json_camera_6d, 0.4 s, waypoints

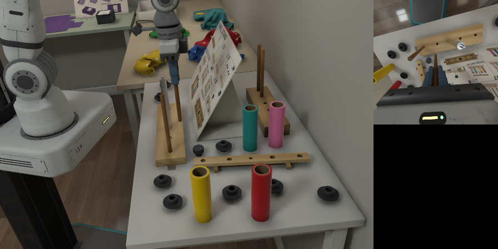R -32 -129 955, 10 85 52, 8 -53 84, 11. Camera 623, -9 -85 -53
{"arm": {"position": [-0.032, -0.129, 0.955], "rotation": [-0.992, 0.044, 0.121, 0.079, -0.530, 0.845], "gripper": 0.011}}

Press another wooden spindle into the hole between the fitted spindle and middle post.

{"arm": {"position": [-0.068, -0.097, 0.993], "rotation": [-0.994, 0.107, 0.009, -0.049, -0.520, 0.853], "gripper": 0.000}}
